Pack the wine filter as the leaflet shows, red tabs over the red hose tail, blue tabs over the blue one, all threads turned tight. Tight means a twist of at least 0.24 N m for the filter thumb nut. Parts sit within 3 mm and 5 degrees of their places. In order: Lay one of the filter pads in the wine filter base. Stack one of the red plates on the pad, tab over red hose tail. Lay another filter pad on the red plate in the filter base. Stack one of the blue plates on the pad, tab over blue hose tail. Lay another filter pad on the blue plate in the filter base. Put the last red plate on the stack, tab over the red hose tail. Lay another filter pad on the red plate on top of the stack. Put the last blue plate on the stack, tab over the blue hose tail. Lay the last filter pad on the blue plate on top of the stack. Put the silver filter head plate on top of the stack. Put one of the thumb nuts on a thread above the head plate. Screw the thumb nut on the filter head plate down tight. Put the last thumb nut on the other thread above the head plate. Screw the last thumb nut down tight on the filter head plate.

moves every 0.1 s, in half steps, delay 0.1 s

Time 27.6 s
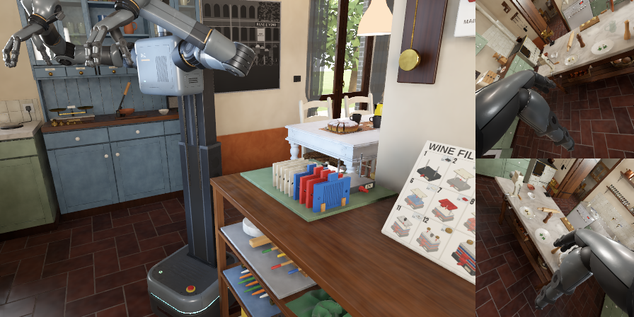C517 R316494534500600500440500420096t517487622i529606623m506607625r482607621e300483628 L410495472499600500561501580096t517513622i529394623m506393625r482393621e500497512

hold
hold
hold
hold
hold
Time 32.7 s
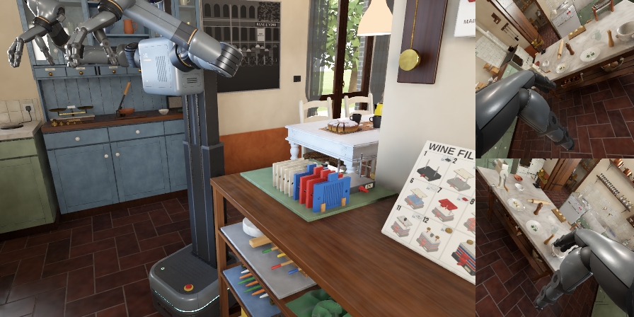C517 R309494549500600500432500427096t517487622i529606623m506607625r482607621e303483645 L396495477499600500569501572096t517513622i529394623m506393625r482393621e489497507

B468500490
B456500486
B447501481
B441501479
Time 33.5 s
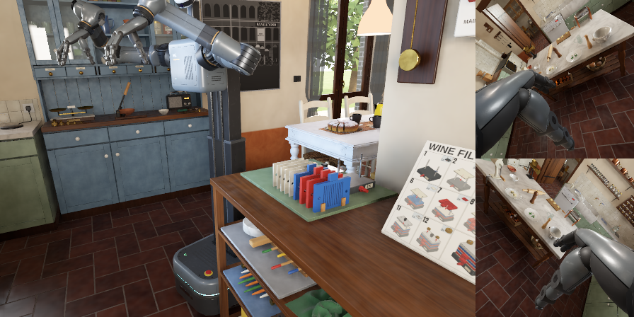C517 R333494592500600500424500435096t517487622i529606623m506607625r482607621e334483684 L411495511499600500576501565096t517513622i529394623m506393625r482393621e505497529

B447501480
B455501483
L497502497 B466501488
R493504492 B478500493
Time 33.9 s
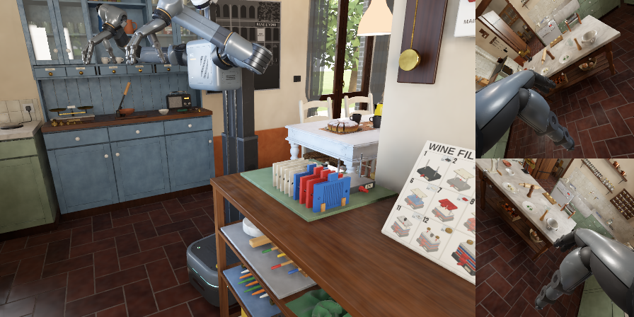C517 R347493614500600500421500439096t517487622i529606623m506607625r482607621e354483707 L421494529499600499580501560096t517513622i529394623m506393625r482393621e516497541

B491500498
B503500493
B513500479
B522499460
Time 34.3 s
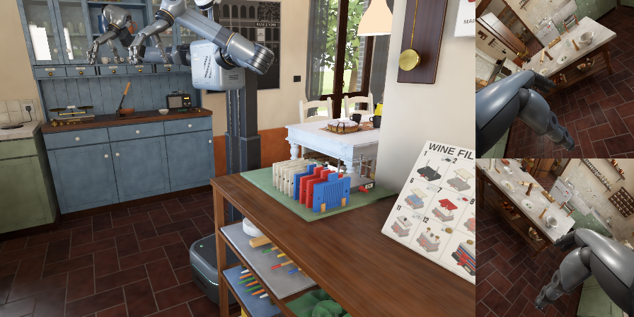C517 R348494617500600500419500441096t517487622i529606623m506607625r482607621e359483712 L420495531499600500581501559096t517513622i529394623m506393625r482393621e518497543

R490504503 L490500501 B529499445
R488504508 L487500506 B535498436
B537498433
R497500503 B537498433
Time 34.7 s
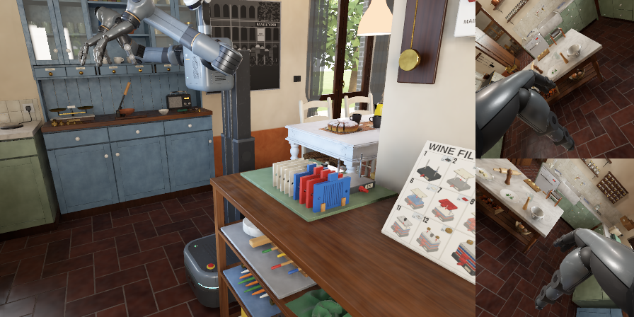C517 R329494633500600500411500455096t517487622i529606623m506607625r482607621e357483723 L386495536499600500590501544096t517513622i529394623m506393625r482393621e489497533

B534498439
B529498448
B521499462
L509496501 B512500480
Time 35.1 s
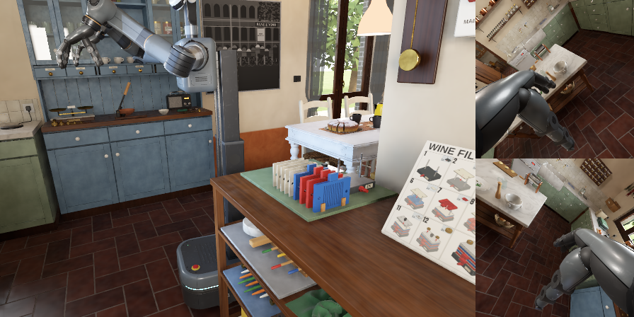C517 R313494654501600500404501472096t517487622i529606623m506607625r482607621e357483738 L351496547500600500596500528096t517513622i529394623m506393625r482393621e450497526

R508496498 B505500497
R510496493 L513498496 B505500508
B511500517
B519500525
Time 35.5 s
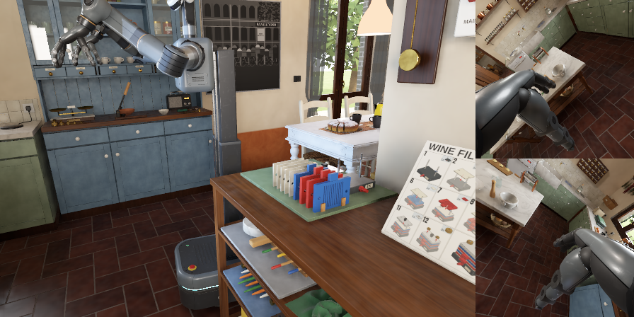C517 R311494654500600500404500472096t517487622i529606623m506607625r482607621e355483740 L349495548499600500596501527096t517513622i529394623m506393625r482393621e443497526

L488504495 B526501533
B533501540
R491504497 L492504496 B539501547
R500500494 B544502553
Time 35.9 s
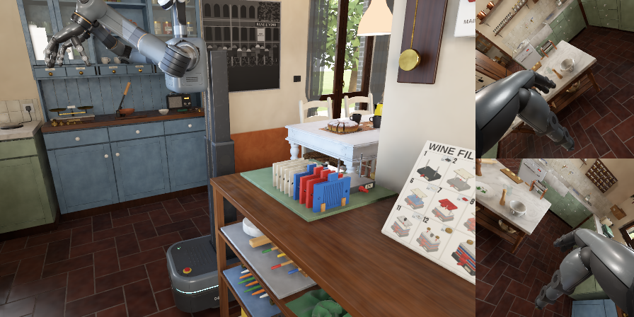C517 R300494635500600500407500462096t517487622i529606623m506607625r482607621e337483727 L348495533499600500593501537096t517513622i529394623m506393625r482393621e445497522

B549503561
L505500494 B553503566
B557504570
R496502495 B561504575
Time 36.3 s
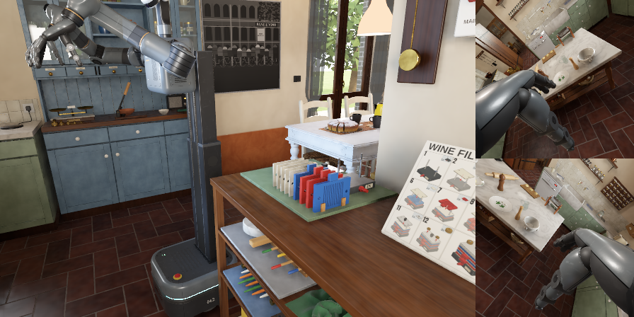C517 R287494599500600500416500446096t517487622i529606623m506607625r482607621e307483698 L353495508499600500585501553096t517513622i529394623m506393625r482393621e449497515

B564505578
B565505579
L505500496 B566505581
B567505580
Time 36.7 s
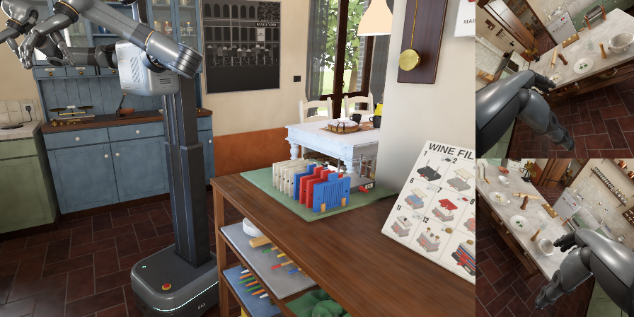C517 R278494550500600500431500428096t517487622i529606623m506607625r482607621e276483652 L365495478500600500569501572096t517513622i529394623m506393625r482393621e457497508

B567505580
B566505579
B564505577
B562505574
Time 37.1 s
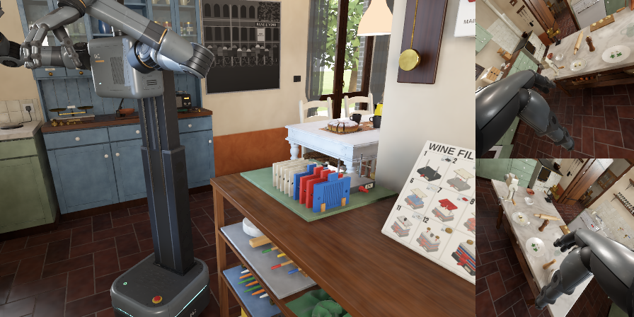C517 R283494500500600500451500413096t517487622i529606623m506607625r482607621e256483598 L384495450500600500550501587096t517513622i529394623m506393625r482393621e467497502

B558505570
B554504565
B550504559
L502498506 B546503553
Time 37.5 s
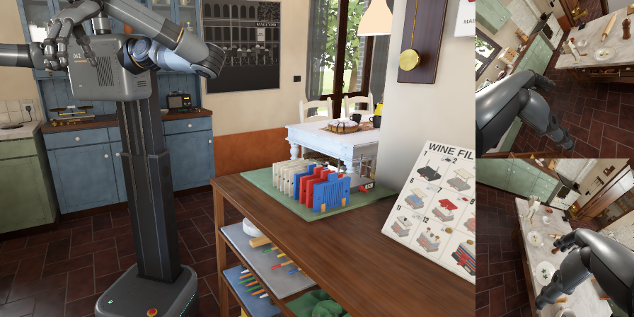C517 R297494457500600501470501404096t517487622i529606623m506607625r482607621e249483547 L407496431500600500530501595096t517513622i529394623m506393625r482393621e476497500

B541503547
L497498503 B535502539
R497498505 B529502533
R498498507 B522501525
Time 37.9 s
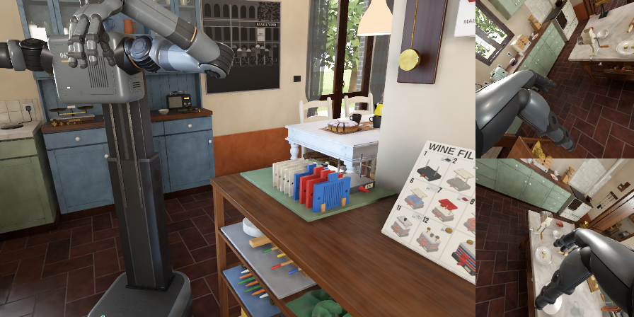C517 R311494431500600501484501401096t517487622i529606623m506607625r482607621e252483511 L423496421500600500517501599096t517513622i529394623m506393625r482393621e483497498

B515501517
R499496509 L498496507 B508501508
B503501505
B505501508
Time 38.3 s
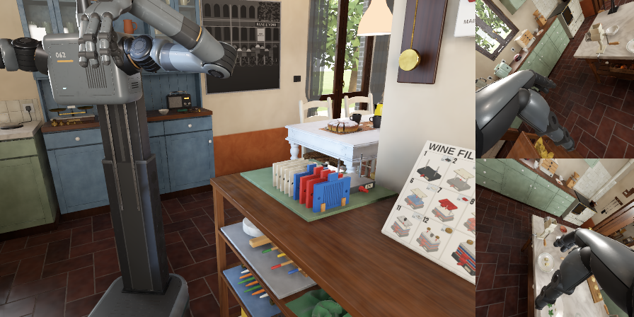C517 R316494423500600500488500401096t517487622i529606623m506607625r482607621e253483497 L428495417499600500512501599096t517513622i529394623m506393625r482393621e485497497

B511501517
B518502526
B525502531
L507508489 B531502535
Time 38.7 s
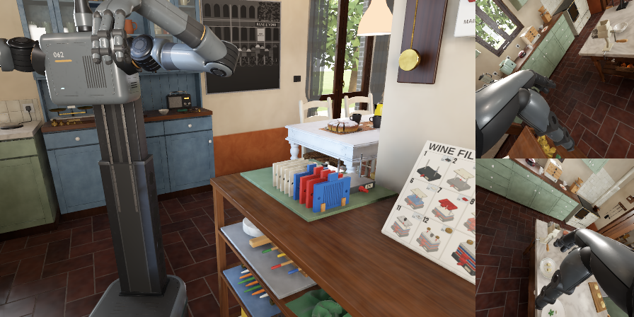C517 R323494416500600500495500400096t517487622i529606623m506607625r482607621e256483487 L436494418500600499506501600096t517513622i529394623m506393625r482393621e487497499

R504504492 B537502538
L499500498 B542502546
R500500500 B547503553
L502500499 B551503560
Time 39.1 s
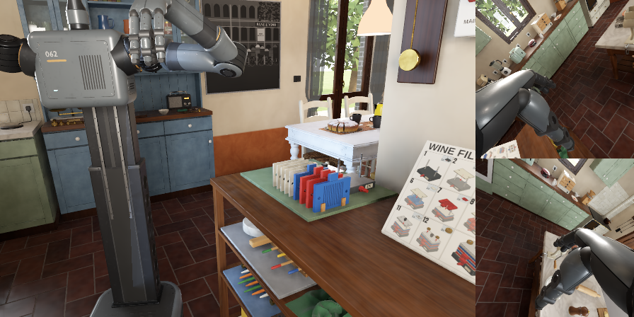C517 R344494394500600500509500400096t517487622i529606623m506607625r482607621e266483457 L455495411500600499491501600096t517513622i529394623m506393625r482393621e494497500

B554503565
L510504497 B558504569
R506500498 B561504574
B563504577
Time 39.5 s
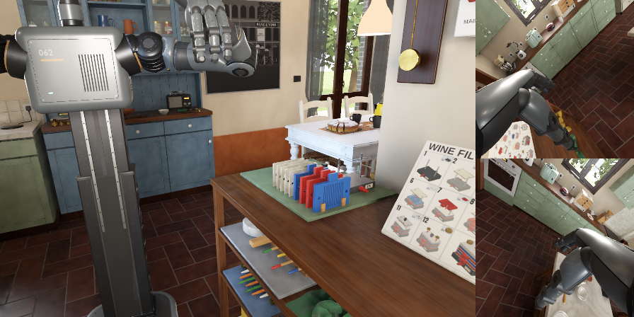C517 R379494367500600500530500405096t517487622i529606623m506607625r482607621e289483415 L485495409500600499470501595096t517513622i529394623m506393625r482393621e502497504

B564505578
B564505580
B565505580
B564505577
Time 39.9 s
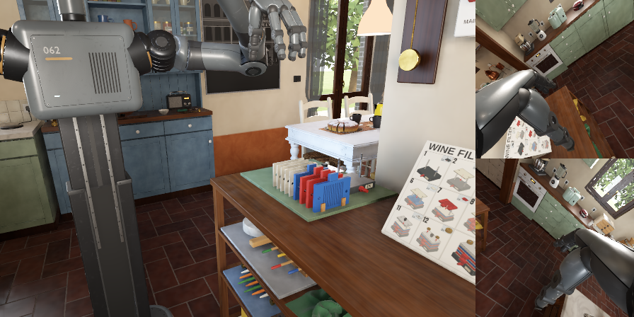C517 R426494348500600500553500415096t517487622i529606623m506607625r482607621e327483371 L518495413500600499448501585096t517513622i529394623m506393625r482393621e512497510

L501500504 B563505577
B560504575
B558504571
B555504567
